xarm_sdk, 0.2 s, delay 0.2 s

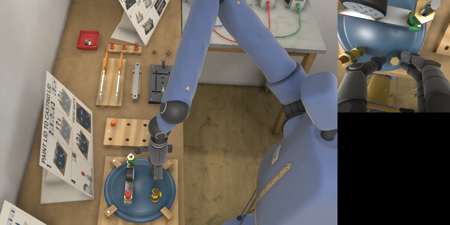R 571 34 80, 0 0 -100, 28 -96 0, 34, tips 0 -29 177, 15 28 178, -15 28 178. Base. Camera 467 826 1389, 6 -63 -77, -98 -19 7
arm.set_servo_cartesian([570.8, 33.8, 80.2, -179.9, 0.0, 16.4])
arm.set_gripper_position(189)
arm.move_thumb(0.0, -28.7, 176.5)
arm.move_index(15.2, 27.7, 177.8)
arm.move_middle(-15.2, 27.6, 178.2)
base.move(0.0, 0.0, 0.0)

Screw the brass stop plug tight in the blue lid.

arm.set_servo_cartesian([568.7, 32.6, 80.5, -180.1, -0.3, 56.8])
arm.move_thumb(0.0, -28.8, 176.5)
arm.move_index(15.2, 28.3, 177.8)
arm.move_middle(-15.2, 27.9, 178.0)
base.move(0.0, -0.1, 0.0)
